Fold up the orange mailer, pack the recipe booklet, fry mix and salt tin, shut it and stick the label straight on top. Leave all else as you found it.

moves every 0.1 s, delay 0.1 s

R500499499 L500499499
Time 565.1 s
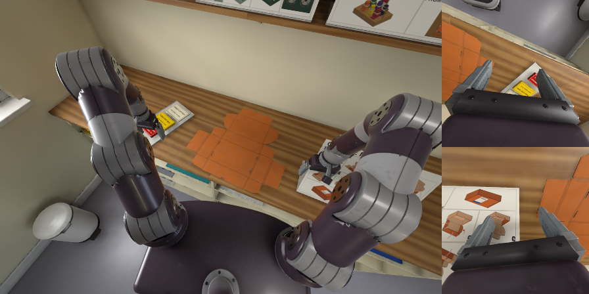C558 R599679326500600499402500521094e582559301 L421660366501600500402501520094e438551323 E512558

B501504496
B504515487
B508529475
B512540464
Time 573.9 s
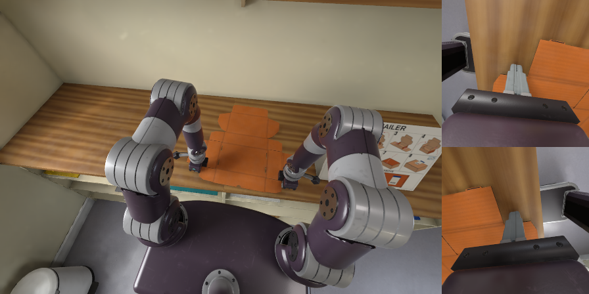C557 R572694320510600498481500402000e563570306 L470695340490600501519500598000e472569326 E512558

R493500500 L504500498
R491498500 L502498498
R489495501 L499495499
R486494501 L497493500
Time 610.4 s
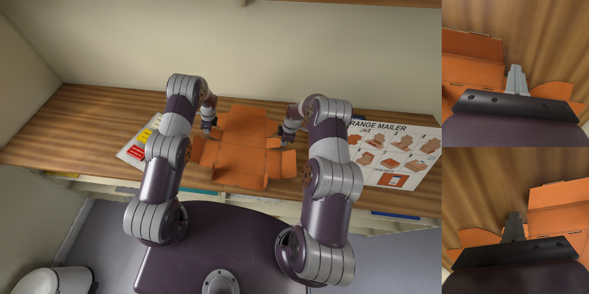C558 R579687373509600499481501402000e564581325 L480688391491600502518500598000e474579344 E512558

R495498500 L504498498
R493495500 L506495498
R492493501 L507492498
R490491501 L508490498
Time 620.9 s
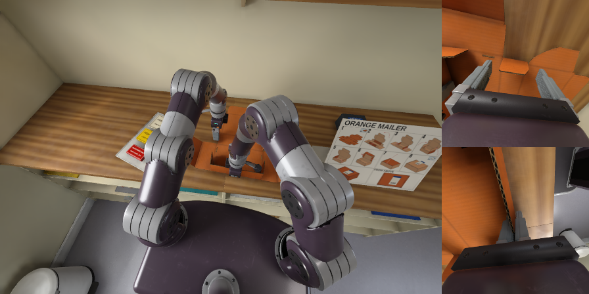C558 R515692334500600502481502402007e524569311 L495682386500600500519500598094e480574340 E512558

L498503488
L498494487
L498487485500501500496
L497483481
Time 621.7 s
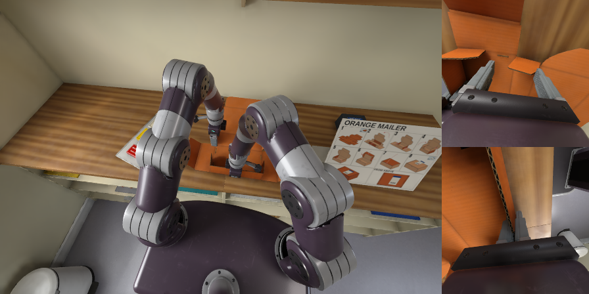C557 R515692333500600501482501402007e524569311 L492674373501600503519497598076e478560331 E512558

L494506466
L494511470
L496514477496500500488
L498513486
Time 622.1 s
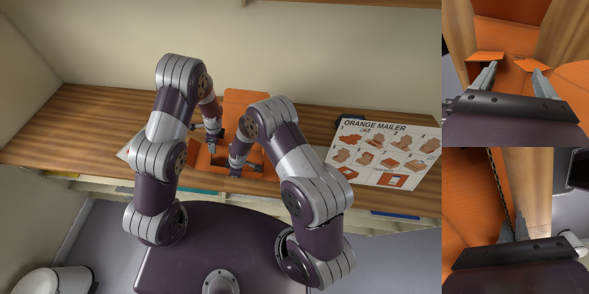C557 R515692334500600501482501402007e524569312 L490675361501600503519497598063e478557329 E512558

L500510495497500501488
L500509499
hold
L500506500
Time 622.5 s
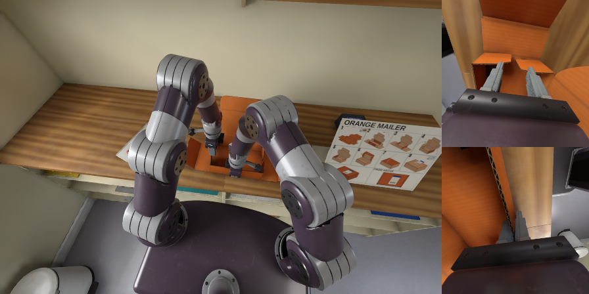C557 R515692334500600501482501402007e524569312 L490677359500600502519498598049e479557329 E512558

L500506500
hold
hold
R500503499499501500519
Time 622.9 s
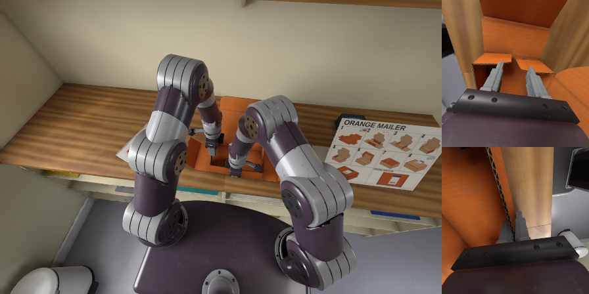C557 R515692334500600501482501402007e524569312 L490677359500600502519498598049e479557329 E512558

hold
R500502501
hold
R500487500
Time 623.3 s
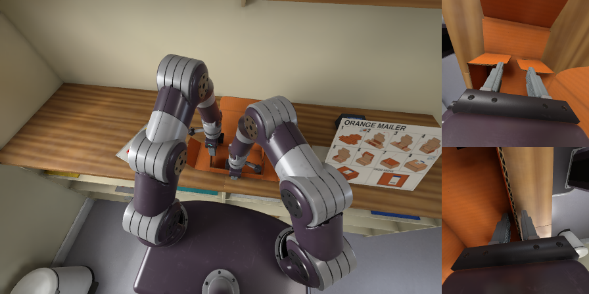C557 R515693334500600500481500402026e524570312 L490677359500600502519498598049e479557329 E512558

R500465500
R504453501
R511452504500499500500
R524463510
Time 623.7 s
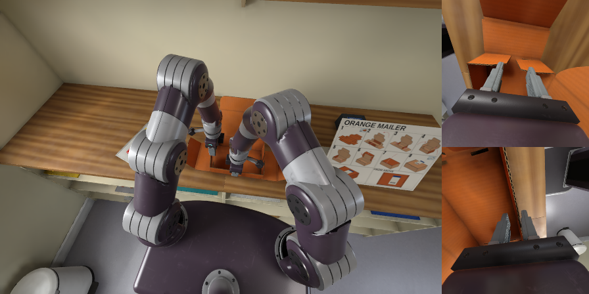C557 R517678334500600501482501402026e529556304 L490677359500600502520498598049e479557329 E512558

R539481516
R547494520499500500540
R550498522500499499540
R547503520500499499540
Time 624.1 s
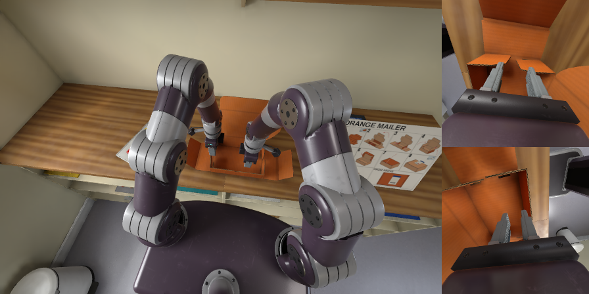C557 R534670341499600500482500402047e542554306 L490677359500600501520499598049e479557329 E512558

R541509518500500499528
R529512513
R513512507
R503511502
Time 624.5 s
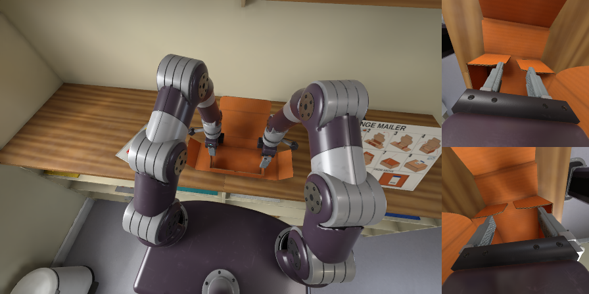C557 R548674347500600500483500401090e549558311 L489677359500600501519499598049e478557328 E512558

R500509500
R500507500 L500502499
R500508500 L500496499
R500509500500500500485 L498490497498496500500
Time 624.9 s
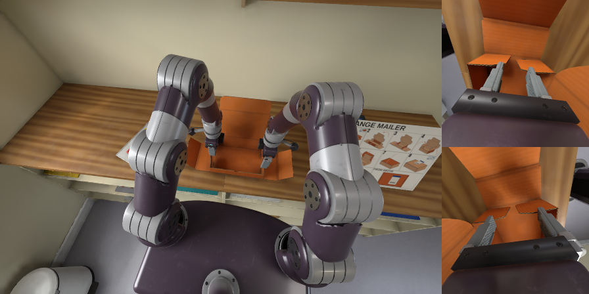C557 R549676348500600501483501401089e549559312 L490677359500600501520499598050e479557328 E512558

R499510499 L494486493499489500500
R499508499499500500484 L491487491500484500460
L488490491500483500460
R498505499 L486493493500483500461
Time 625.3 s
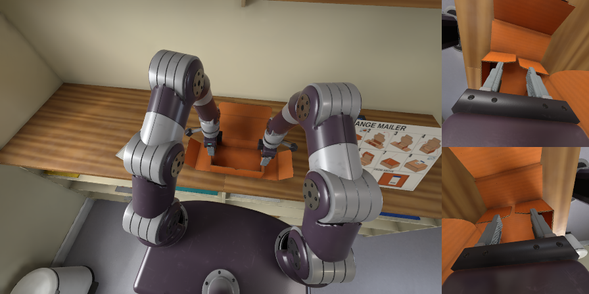C557 R549677348501600500483501401058e549560312 L487671355500600501502499600024e475552324 E512558

L484496495499483500500
L482498497499483500500
L481499497500482500500
L481499498500482500500
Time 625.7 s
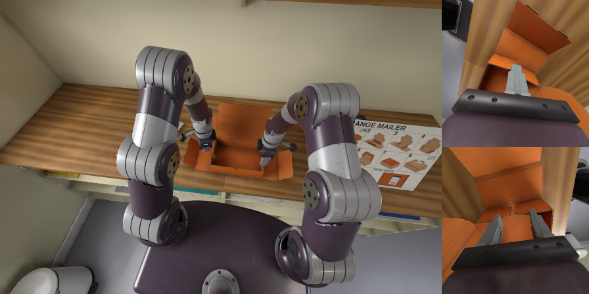C557 R548677348501600500483501401058e548560312 L479670353500600500475500597000e470550323 E512558

L480500499500483500500
L480500499500483500500
Re500504502 L481500498500483500500e489498504
L481501499500483501500
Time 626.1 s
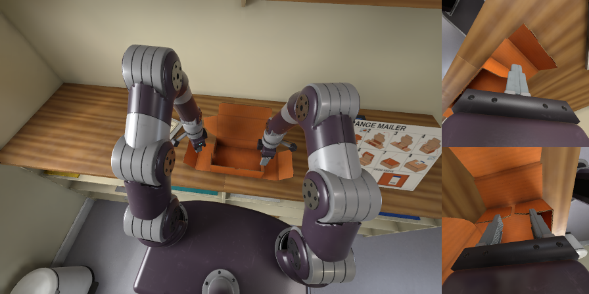C557 R548678348501600500483501401057e548560312 L470670353501600500450500586000e465549324 E512558

L481502500500483501500
L482504501500483500500
L483505501500483500500
L483507502500483500500
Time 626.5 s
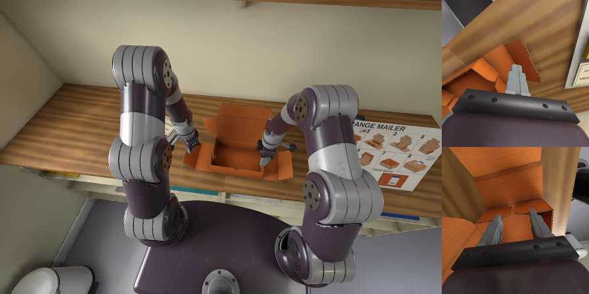C557 R548678348501600500483501401058e548561312 L462672353501600500429500570000e460551326 E512558

L484508503500483501500
L485509504500483501500
L486511505500483500500
L486512505500483500500
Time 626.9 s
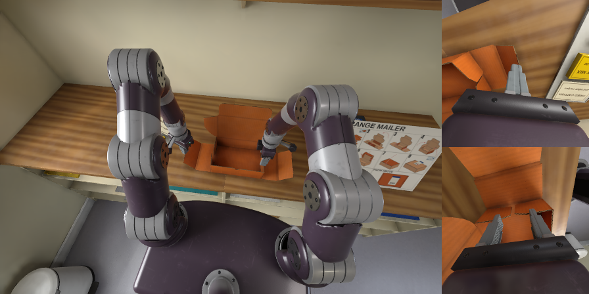C557 R548678348501600500483501401058e549561312 L455676355500600500413500549000e455555330 E512558

L485511505501483500500
L485511505500483500500
L486511505500483501500
L489508503500487501500
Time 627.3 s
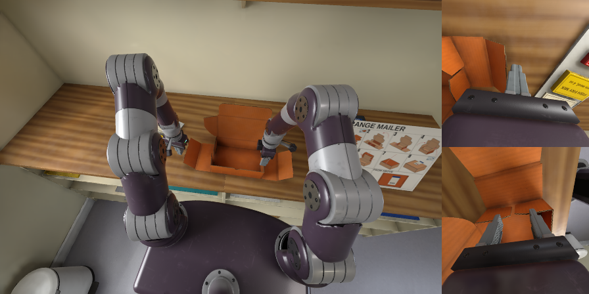C557 R548678348501600500483501401058e549561312 L449682358501600500403501524000e451560333 E512558

L496503501
L500500500501499500500
hold
hold
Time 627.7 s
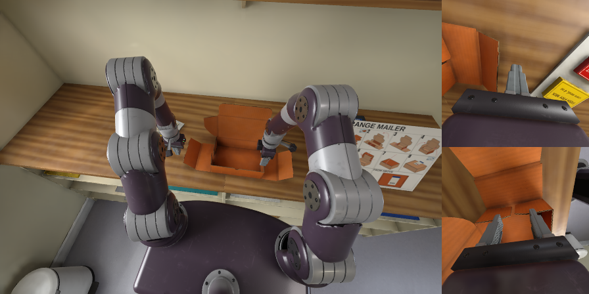C557 R548678348501600500483501401058e549561312 L447684358500600500401500515000e450561334 E512558

R500507498 L504519499500499500500
R500508498 L510536498500498501500
L522527497
R501508498 L532510496
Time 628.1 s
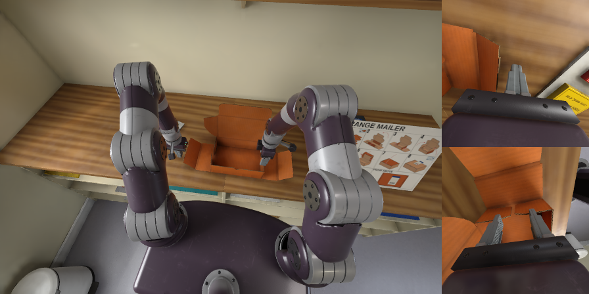C557 R548678348501600501483501401057e549561312 L450693358500600500401500513000e453569339 E512558

L534503494
R501508498 L530502495500500499500
L521503497
L513505498
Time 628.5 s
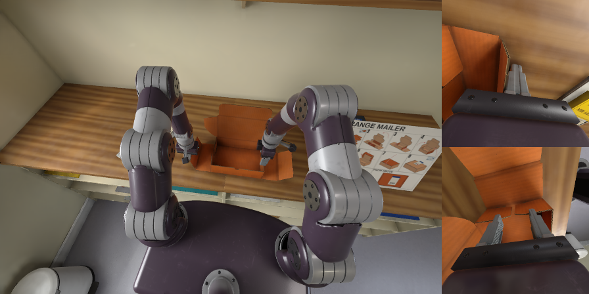C557 R548678348501600501483501401057e549561313 L462695356500600500401500513000e462570340 E512558

L512504498
L513501498
hold
L505501499
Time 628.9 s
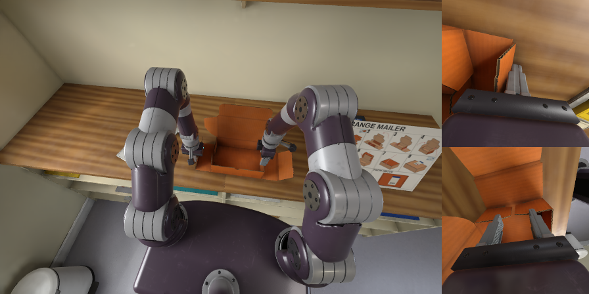C557 R549678348501600501483501401057e549561312 L467696355500600500401500514000e466571340 E512558

hold
hold
L504499499
L505498499
R502508498500500501500 L504497500
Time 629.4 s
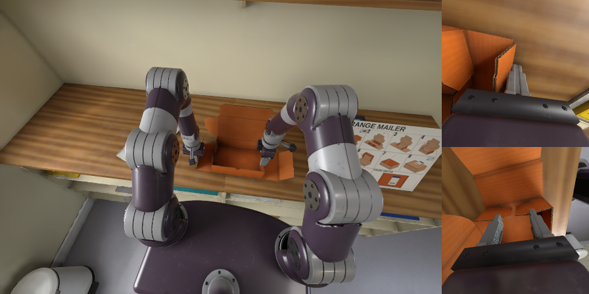C557 R549678348501600501483501401057e549561312 L468696355500600500401500514000e466570339 E512558

L503497500500500498500
R501508497 L502496500500500496500
L502496500499500495500
L503494499499500495500
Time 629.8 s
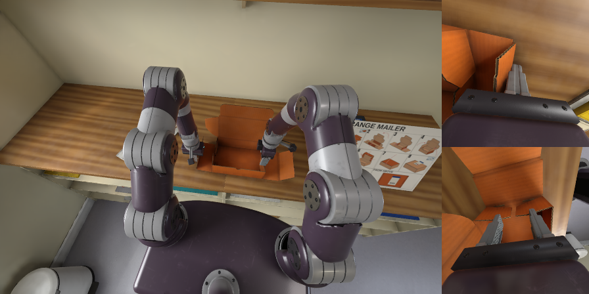C557 R549678348501600501483501401057e549561312 L468694355504600499401505514000e464569339 E512558

L503493499499500494500
L504491499499500493500
L506490499499500493500
L507488499498500492500
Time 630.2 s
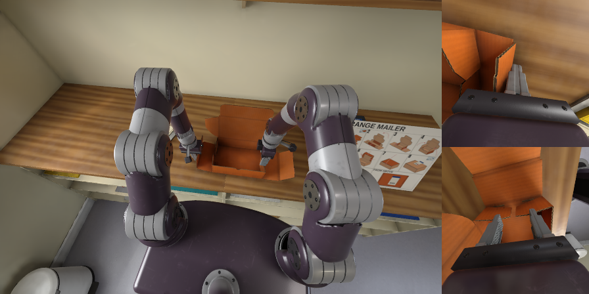C557 R549678348501600500483500401058e549561312 L469691355514599498402514514000e460568335 E512558

L508488499497500492500
L506492499498499495500
hold
L503499499
